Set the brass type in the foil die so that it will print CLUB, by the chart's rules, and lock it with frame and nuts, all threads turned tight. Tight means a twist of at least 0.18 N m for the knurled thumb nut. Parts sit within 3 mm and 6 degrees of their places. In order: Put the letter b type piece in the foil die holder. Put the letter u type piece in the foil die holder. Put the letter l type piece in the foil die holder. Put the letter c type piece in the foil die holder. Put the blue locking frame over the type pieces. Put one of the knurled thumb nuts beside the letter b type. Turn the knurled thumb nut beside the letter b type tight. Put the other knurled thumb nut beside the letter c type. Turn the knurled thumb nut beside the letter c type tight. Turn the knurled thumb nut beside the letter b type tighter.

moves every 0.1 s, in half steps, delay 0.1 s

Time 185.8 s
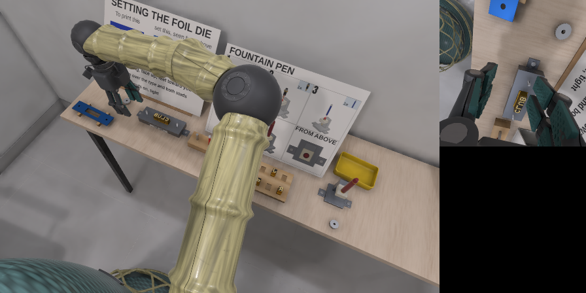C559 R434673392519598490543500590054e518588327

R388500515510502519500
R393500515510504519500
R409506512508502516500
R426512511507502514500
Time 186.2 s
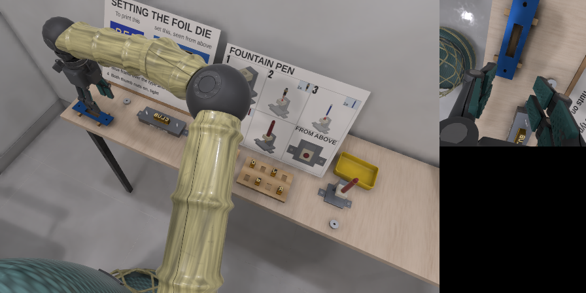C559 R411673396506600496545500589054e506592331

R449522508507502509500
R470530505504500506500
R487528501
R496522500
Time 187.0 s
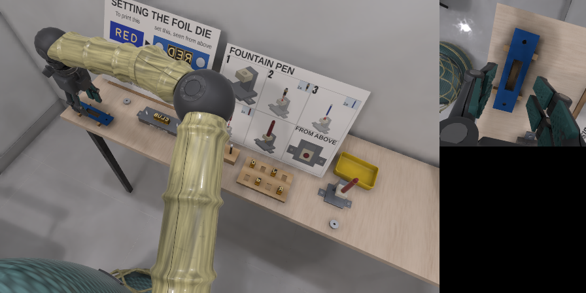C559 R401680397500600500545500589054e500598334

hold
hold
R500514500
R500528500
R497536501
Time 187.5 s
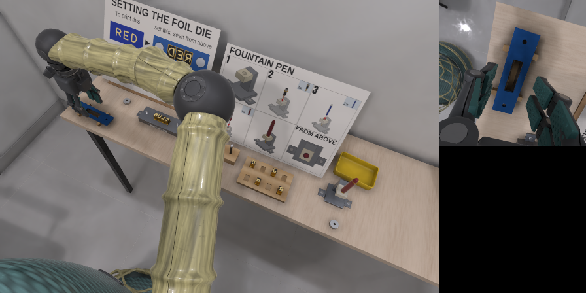C559 R401682397500600500545500589054e500599334

R497536501
R499528497
R501518498
R502510501
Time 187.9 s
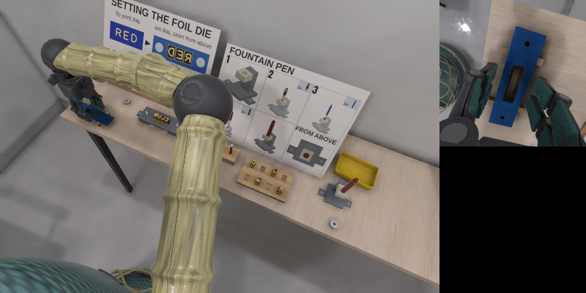C559 R400690397500600500545500589054e499603336

hold
R500502500
R498500499502500501460
R500500500500500500460
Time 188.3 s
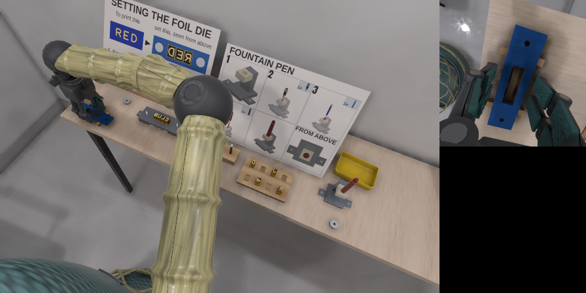C559 R400690397500600500545500589054e499603336

R500498500500500500460
R500500500500500500461
hold
hold
hold
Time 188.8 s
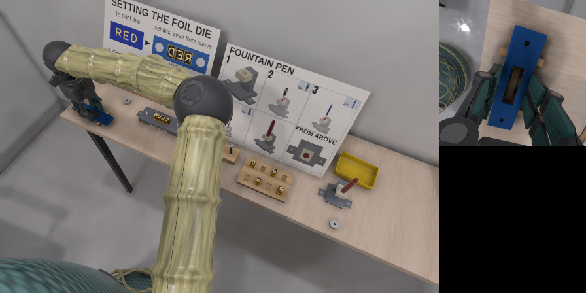C559 R400690397500600500545500589039e499603336

hold
R500482500
R501464498
R509442499
R520432498
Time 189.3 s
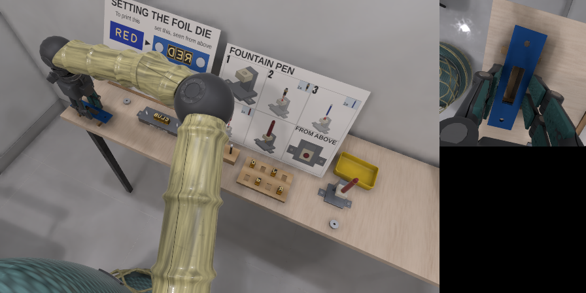C559 R401683397500600500545500589039e500600335

R543444496
R568468493500498500500
R594488491
R610496489498498499500
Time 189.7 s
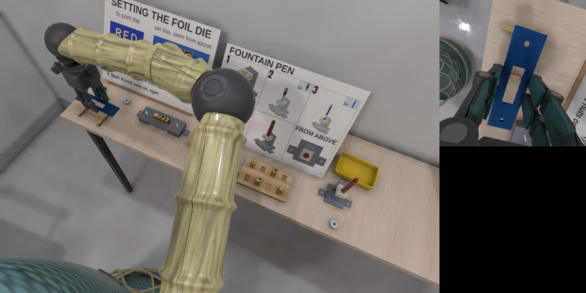C559 R412675396500600501545499590039e508595332

R619498488498498499500
R620498486498496499500
R620498486
R617498487500496500500
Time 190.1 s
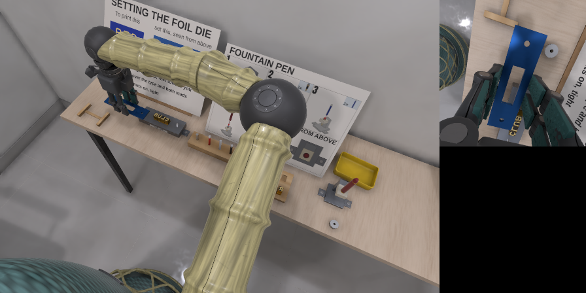C559 R441675393500600500543500590039e535593323

R603502490
R585506492498498499500
R556520495
R534532496
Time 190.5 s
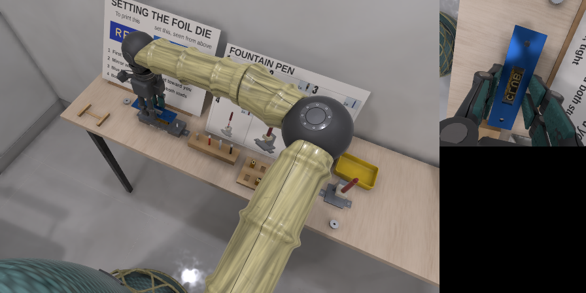C559 R459677391500600500541500591039e550594316

R516530498
R506520500
R502510501
R500506500
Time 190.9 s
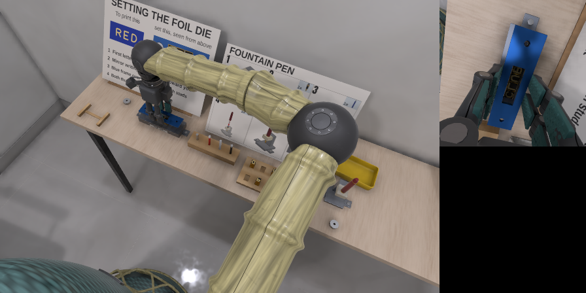C559 R462682391500600500541500591039e551596316

hold
hold
hold
R498504499
R498510499
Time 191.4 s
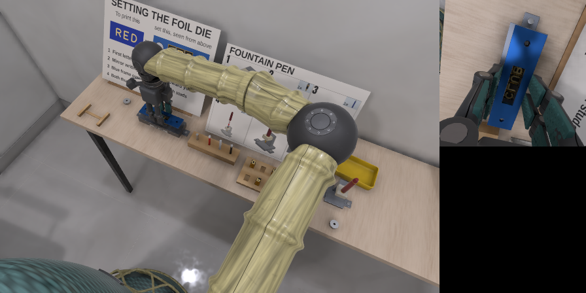C559 R462683391500600500541500591039e551597316

R500514500
R500512500
R498514499
R498516499
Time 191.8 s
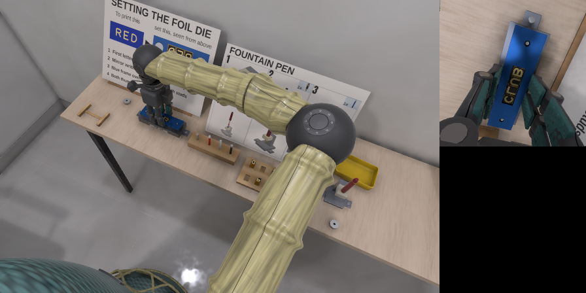C559 R462686391500600500541500591039e551598317

R500512500
R500506500
R500502500
hold
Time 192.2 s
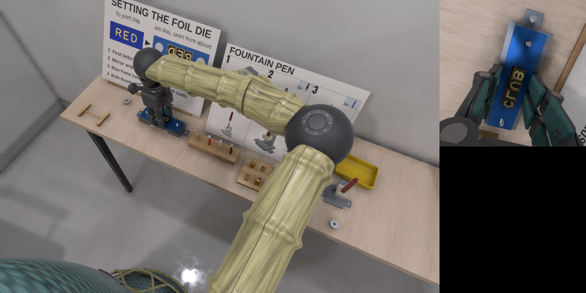C559 R462688391500600500541500591039e551599317

hold
R500500500500500500510
hold
hold
hold
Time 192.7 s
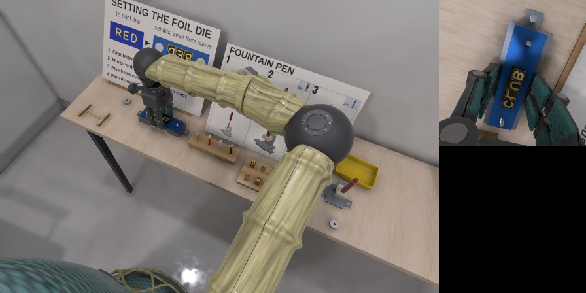C559 R462688391500600500541500591049e551599317

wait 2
R500486500
R497470501500500500488
R491454505500498500500
R483450510500496500500
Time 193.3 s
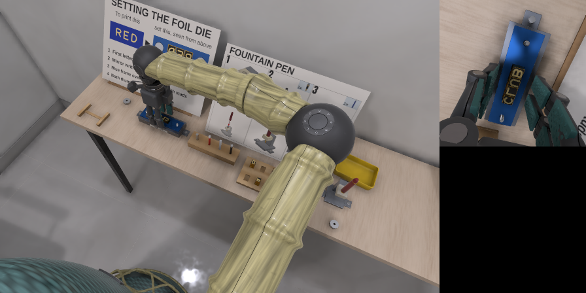C559 R462685391500600500541500591048e551598317

R466464521500494500500
R449482531500490500500
R430496545500484500500
R415502554500482500500
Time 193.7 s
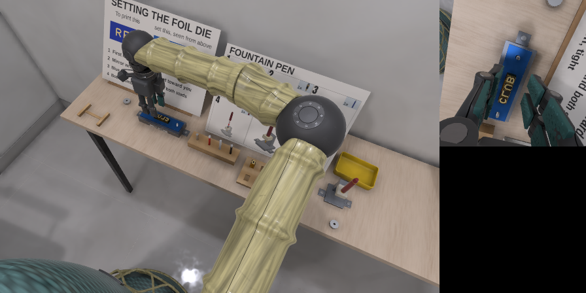C559 R455677395500600500537500593037e544595320

R409504558500482500500
R413504555502482501500
R427510546503484499500
R442516537503488499500
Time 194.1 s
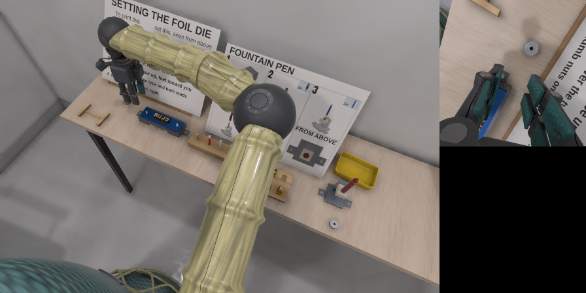C559 R434678409500600499522501597037e521601331

R462526525502492501500
R480530513502494501500
R493526506
R497518501
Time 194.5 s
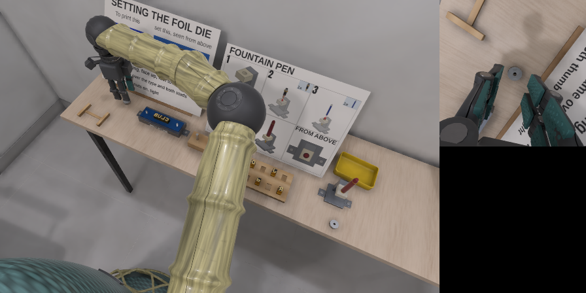C559 R427682413500600499517501599037e515605334

R500510500
R500506500
hold
hold
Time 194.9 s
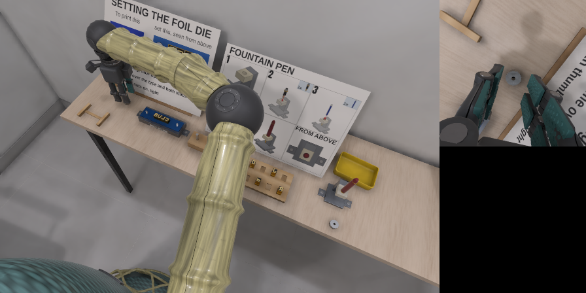C559 R427685413500600500516500599037e515607334

hold
R500510500
R498522499
R498528499
R499526502
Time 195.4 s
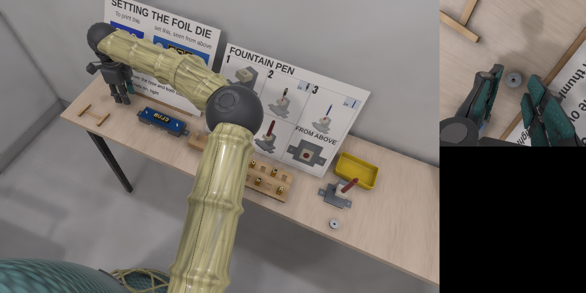C559 R427688413500600500516500599037e515608334

R500520500
R498512499
R498506499
R500504500
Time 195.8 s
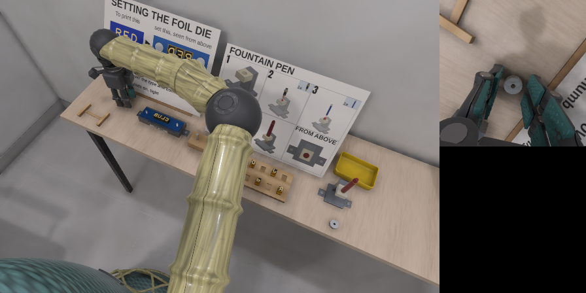C559 R427692414500600500516500599037e514610335

R500502500500500500462
hold
hold
hold
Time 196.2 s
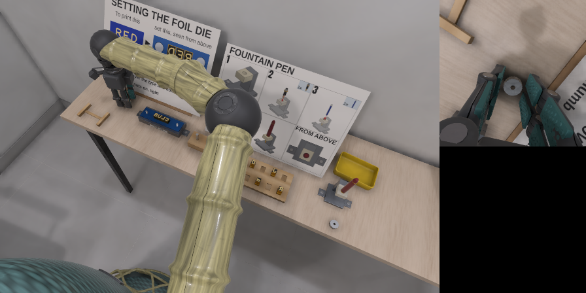C559 R427693414500600500517500599023e514611335

hold
hold
R500486500
R501468498
R507446494
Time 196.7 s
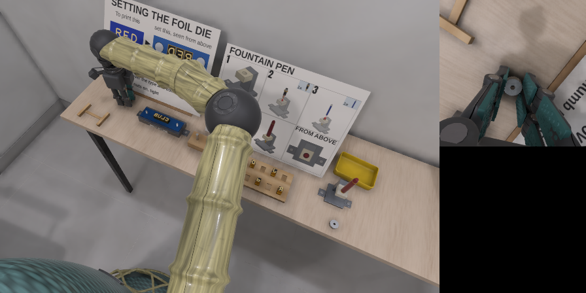C559 R427692414500600500516500599022e514610335

R515434489
R532442479
R550460466
R567474456
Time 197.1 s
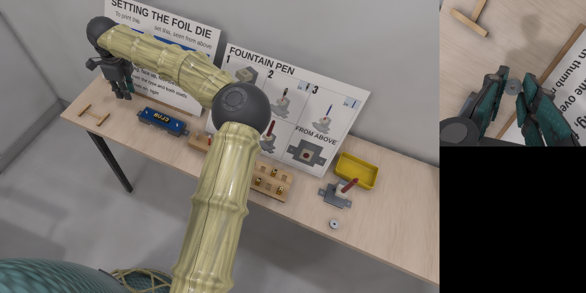C559 R430680411500600500516500599022e519603332

R577482449
R572488451
R560494459
R542510472
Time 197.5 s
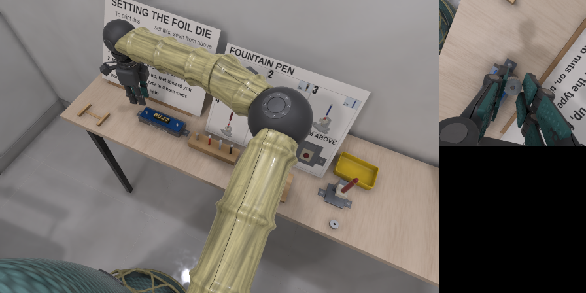C559 R445675401500600501516499599022e536598324

R526522483
R512524492
R503516497
R499510497
